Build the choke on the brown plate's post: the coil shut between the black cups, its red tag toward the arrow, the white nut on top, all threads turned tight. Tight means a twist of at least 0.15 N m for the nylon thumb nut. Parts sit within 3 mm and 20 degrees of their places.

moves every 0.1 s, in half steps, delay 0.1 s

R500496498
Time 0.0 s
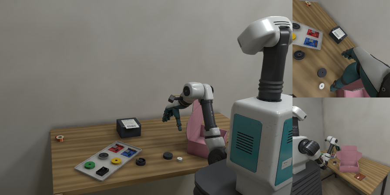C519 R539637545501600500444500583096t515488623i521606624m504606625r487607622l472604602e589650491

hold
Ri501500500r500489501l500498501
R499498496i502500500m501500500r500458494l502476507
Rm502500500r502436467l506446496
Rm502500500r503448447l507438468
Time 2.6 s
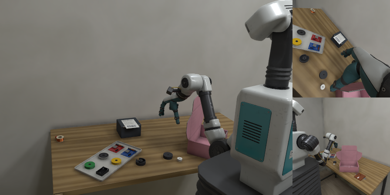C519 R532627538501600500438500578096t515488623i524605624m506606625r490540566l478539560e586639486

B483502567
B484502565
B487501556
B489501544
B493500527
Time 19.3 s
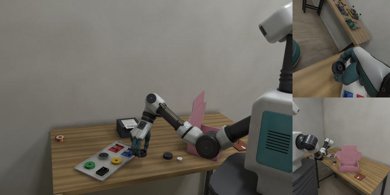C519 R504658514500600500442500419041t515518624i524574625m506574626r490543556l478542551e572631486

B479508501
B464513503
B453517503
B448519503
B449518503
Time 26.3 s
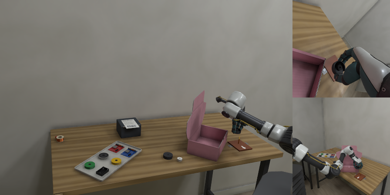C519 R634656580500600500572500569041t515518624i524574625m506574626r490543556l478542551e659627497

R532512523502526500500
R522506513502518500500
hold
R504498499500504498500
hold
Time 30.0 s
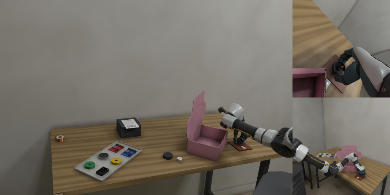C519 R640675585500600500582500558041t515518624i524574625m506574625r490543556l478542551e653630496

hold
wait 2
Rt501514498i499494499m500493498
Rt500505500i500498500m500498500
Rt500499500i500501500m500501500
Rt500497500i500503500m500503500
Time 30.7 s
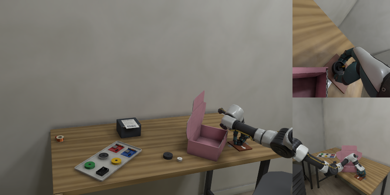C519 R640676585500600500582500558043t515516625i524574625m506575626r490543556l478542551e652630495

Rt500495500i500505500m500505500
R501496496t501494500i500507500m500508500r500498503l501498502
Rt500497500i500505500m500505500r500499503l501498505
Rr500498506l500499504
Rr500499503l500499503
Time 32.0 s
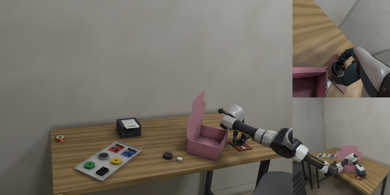C519 R639676585500600500582500558056t515511625i524582625m506582626r490541565l479539559e653630496

R501448496
R501426498500502500500t500502500i500499500m500498500
R500406500500506500500t501508499i500496500m500495499r500500499l500500499
R499390504500510500500t500503499i500498500m500498499r501500500l501500500
R498386507500514500500t500509499i500495500m500495499r500500498l501500498
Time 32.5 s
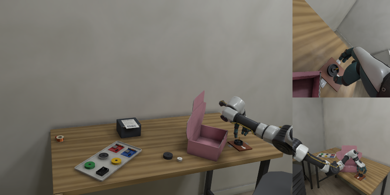C519 R640660585500600501583500556049t515515624i524579625m506579625r490540565l478539559e654625500

R497386511500514500500t500498500i500501500m500501500r500500501l500500501
R495386514500516500500i500501500
R495388514500516500500l500500501
R497388513500516500500
R497388513500514500500
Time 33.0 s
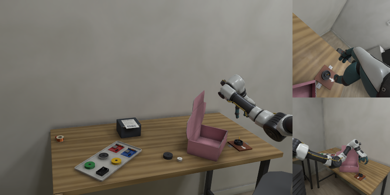C519 R638633589500600501590500544049t515515624i524579625m506579625r490540566l478539560e643613508

R497386515500514500500
R495388514500516500500
R497388513500516500500
R497390513500514500500
R497398511500514500500
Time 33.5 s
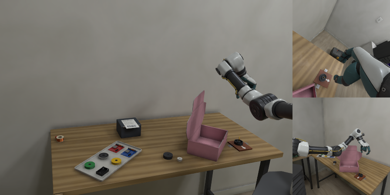C519 R638606593499600500595501532050t515515624i524579625m506579625r490540566l479539560e627589514

R498416509502512500500
R499438504502508500500
R500462500
hold
hold
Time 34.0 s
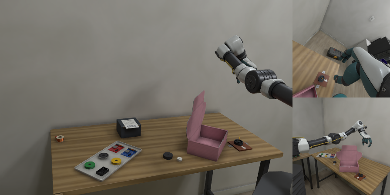C519 R637591596499600500597501526050t515515624i524579625m506579625r490540566l479539560e622569513

hold
R501496494
hold
B502500502
B506500505
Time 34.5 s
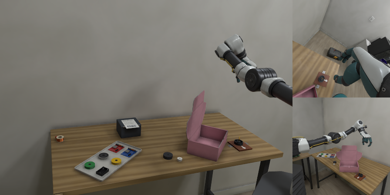C519 R636591596499600500597501526050t515515624i524579625m506579625r490540566l479539560e622569514

B510500508
B515500511
B519499515
B524499518
B527500521
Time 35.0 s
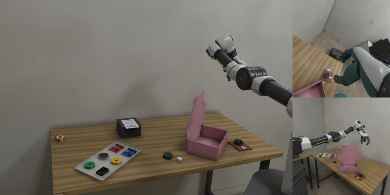C519 R620591601499600500595501530050t515515624i524579625m506579625r490540566l479539560e609569518

B530500524
B533500527
B537500529
B540500531
B543500533
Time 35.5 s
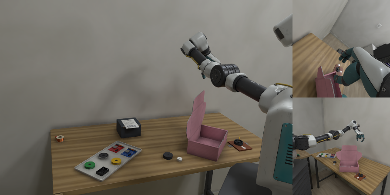C519 R584591610499600500592501540050t515515624i524579625m506579625r490540566l479539560e582569526

B545500535
B547500537
B549500538
B549500538
B550501539
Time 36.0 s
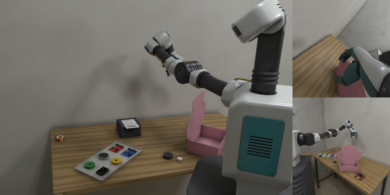C519 R533591617499600500585500552050t515515624i524579625m506579625r490540566l479539560e543569533

B550501540
B551501540
B550500539
B549500539
B548500538
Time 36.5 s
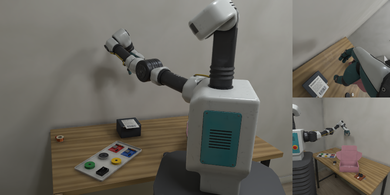C519 R479591615499600500577500564050t515515624i524579625m506579625r490540566l479539560e501569534

B547500537
B545500535
B543500534
B540500532
B537500529
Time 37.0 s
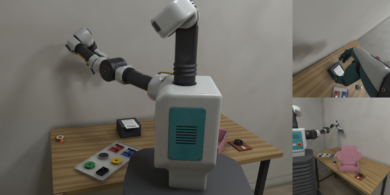C519 R432591608500600500568500574050t515515624i524579625m506579625r490540566l479539560e464569530

B534500526
B531500524
B528500522
B523500519
B519500515
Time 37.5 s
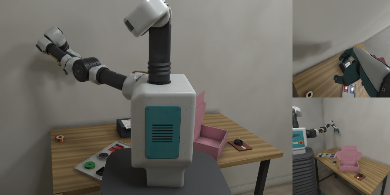C519 R401591599500600500561500579050t515515624i524579625m506579625r490540566l479539560e440569525

B515500512
B511499509
B507499505
hold
hold
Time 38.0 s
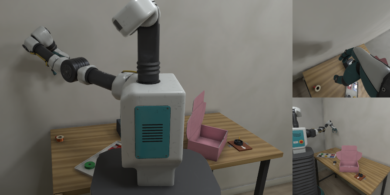C519 R391591596500600500559500581050t515515624i524579625m506579625r490540566l479539560e432569523

R507496494
hold
hold
hold
hold
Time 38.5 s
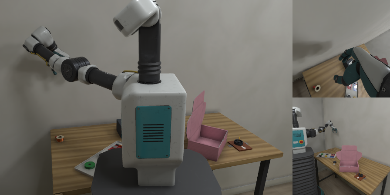C519 R391591596499600500559500581050t515515624i524579625m506579625r490540566l479539560e432569522

hold
R505498495
R506510490
R505528486
R505558480
R506580474
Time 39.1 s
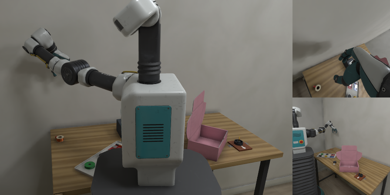C519 R391595594499600500559500581050t515515624i524579625m506579625r490540566l479539560e432578523

R507600468
R506606464500498500500
R506608464
R506608464
R504608466
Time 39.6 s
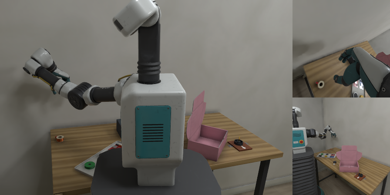C519 R392621587500600500558500581050t515515624i524579625m506579625r490540566l479539560e440605524

R504608464
R504610464
R504608464
R505602468500498500500
R505594468
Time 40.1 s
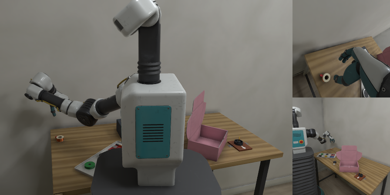C519 R392648579500600500558500581050t515515624i524579625m506579625r490540566l479539560e448620520

R505570476
R502546483
R502520491
R503506495
hold
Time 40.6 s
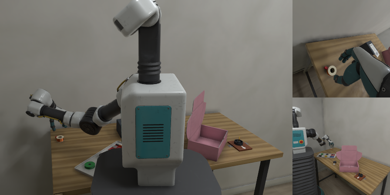C519 R392662575500600500558500582050t515515624i524579625m506579625r490540566l479539560e450625517

hold
R502504500
R502516500
R501534498
R502544500
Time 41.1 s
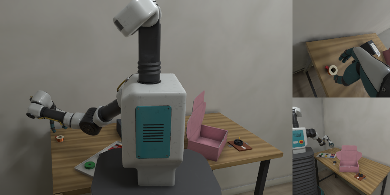C519 R392666575500600500557500582050t515515624i524579625m506579625r490540566l479539560e450626517

R502544500
R502536500
R503526497
R503518497
hold
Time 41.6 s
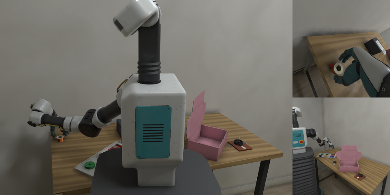C519 R392675575500600500557500582050t515515624i524579625m506579625r490540566l479539560e449627515

hold
hold
Rt500506500i500495500m500496500
hold
Ri500495500m500496500
Rt500504500i500495500m500496500
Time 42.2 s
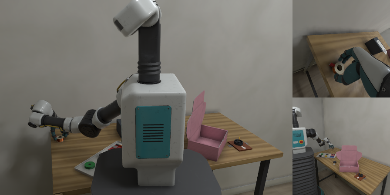C519 R392676575500600500557500582041t515520624i524575625m506576625r490540566l479539560e449627515

Ri500495500m500496500
Rt500503500i500495500m500496500
Rt500499500i500499500m500496500
Ri500501500m500496500
Rt500502500i500498500m501500500
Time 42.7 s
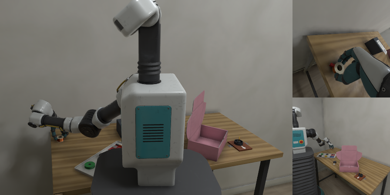C519 R392676575500600500558500582036t515520624i524571625m506571625r490540566l479539560e449627515

Rt500508499i500496499m500499499r500500499l500500499
Rt500510498i499495499m500499499r500500497l501500497
Rt500507499
Rt501507499m500497499r500500497
Rr500500497l501500498
Rt501508499i500495499m500496499l500500498
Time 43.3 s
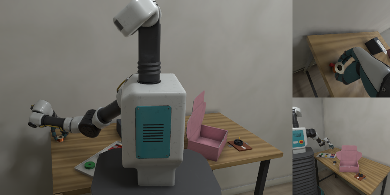C519 R392676575500600500558500582034t515522624i523570625m506571625r490540562l479539556e449627515

Rr500500497l500500498
Rr500500497l500500498
Rt501509498l500501498
R501486498i499495499r500501497l500501498
R501474498l500501498
R502448500i499494499
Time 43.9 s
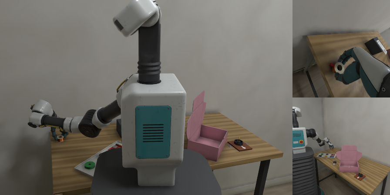C519 R392675575500600500557500582033t515522624i524570625m506571625r490541558l479540553e449627515

R503430497500498500500m500496499r500501499l500501499
R501420496500486500500t502510498m500495499l500501499
R498426492500474500500t502511498r499501499
R496438491500464500500r499501499
R493450487500460500500t501511498r499502499
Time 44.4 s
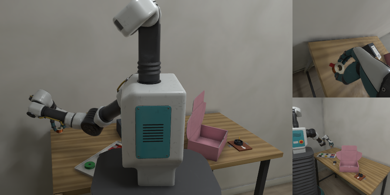C519 R392659574500600500548500588033t516522624i524570625m507571625r490542556l478541551e453627519

R493456487500460500500
R490456486500458500500
R490456484500458500500
R488458482500458500500
R487460480500460500500
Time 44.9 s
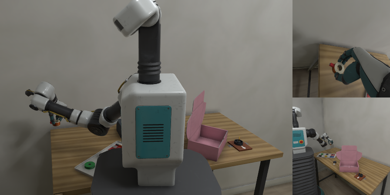C519 R389649571500600500515500599033t516522624i524570625m507571625r490543556l478541551e459628523

R487460480500460500500
R487460480500460500500
R487462480500458500500
R487462480500458500500
R485460481500460502500
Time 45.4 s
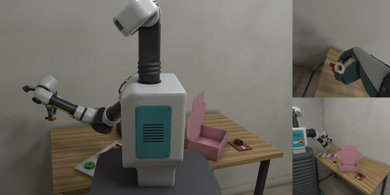C519 R385641567501600500479500598033t516522624i524570625m507571625r490543556l478541551e462627527

R485460481500460502500
R487460480500458500500
R487460480500458500500
R485460481498458500500
R485460479498460500500
